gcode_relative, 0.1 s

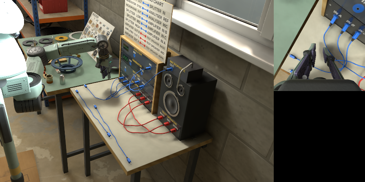R 750 280 105, 19 11 -98, 52 -85 1, 21. Base. Camera 69 -1115 954, 47 71 -52, 86 -51 7

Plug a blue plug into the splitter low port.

G91 G1 X-8.1 Y5.3 Z-1.1 A-0.1 B0.1 C4.0 S21.0
